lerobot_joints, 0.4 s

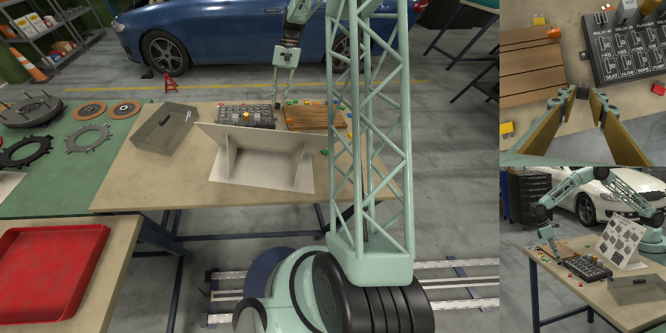R joints 2 50 72 6 77 16, 872 12 46, -32 11 -94, 34 94 0, 33. Torso joints 24. Camera 52 207 583, 58 -3 -82, -4 -100 0
{"j1.pos": 1.5, "j2.pos": 50.1, "j3.pos": 71.8, "j4.pos": 6.1, "j5.pos": 77.1, "j6.pos": 15.9, "grip.pos": 19, "t1.pos": 24.1}

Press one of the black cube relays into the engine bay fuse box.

{"j1.pos": 1.5, "j2.pos": 50.1, "j3.pos": 71.8, "j4.pos": 6.1, "j5.pos": 77.1, "j6.pos": 15.9, "grip.pos": 11, "t1.pos": 24.1}
